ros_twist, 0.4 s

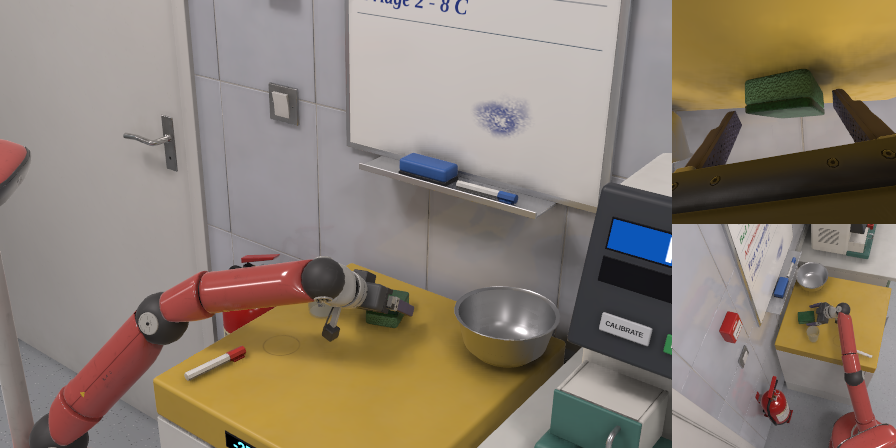R 729 -18 914, 56 56 -61, -77 63 -13, 100. Camera 516 -1527 1809, 7 90 -43, 100 -9 -2

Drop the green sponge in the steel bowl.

twist: {linear: {x: 0.002, y: 0.001, z: -0.004}, angular: {x: -0.01, y: 0.01, z: 0.00}}
gripper: {position: 0.060}
